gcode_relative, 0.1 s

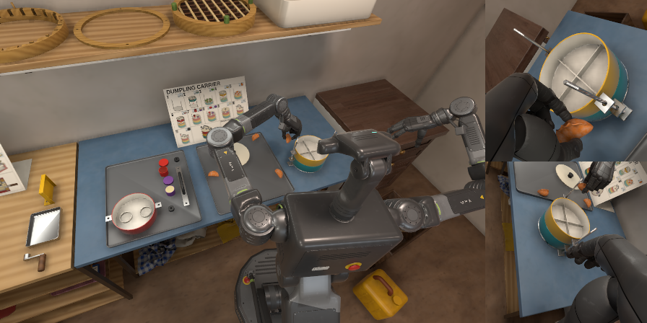R 372 -447 271, 0 0 -100, 34 94 0, 96, tips 15 -12 123, 21 106 124, 4 106 125, -13 107 122, -28 104 102. L 530 -17 157, 11 5 -99, 7 100 6, 12, tips 15 -28 124, 15 -66 125, 6 -44 70, -10 -40 63, -22 -40 57. Base. Camera -262 324 985, 62 -10 -78, -9 -99 5

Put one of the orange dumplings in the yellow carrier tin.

T2 G91 G1 X0.6 Y-22.4 Z-0.5 A0.8 B-0.3 C-7.5 S0.0
